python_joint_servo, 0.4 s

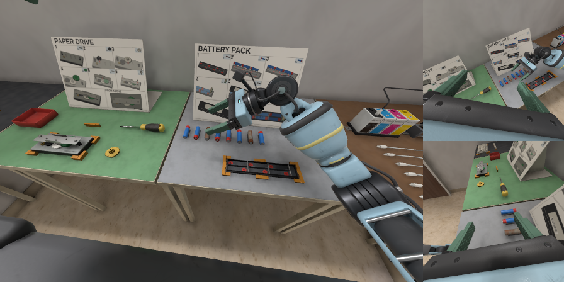R joints 89 16 -45 89 -92 72 -40, 554 51 134, 0 85 -53, 100 4 6, 86. L joints 35 116 53 129 -72 64 21, 396 241 452, 83 -27 -50, -48 -79 -38, 110. Torso joints 353. Base. Camera 210 9 430, 65 8 -75, 12 -99 0
right.servo_j([1.550, 0.276, -0.778, 1.556, -1.606, 1.263, -0.698])
right.gripper.move(0.086)
left.servo_j([0.614, 2.031, 0.930, 2.248, -1.260, 1.124, 0.371])
left.gripper.move(0.110)
torso.move(0.353)
base.move(0.000, 0.000, 0.000)

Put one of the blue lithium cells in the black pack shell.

right.servo_j([1.665, 0.037, -0.935, 1.129, -1.721, 1.254, -0.759])
left.servo_j([0.614, 2.030, 0.931, 2.248, -1.260, 1.123, 0.370])
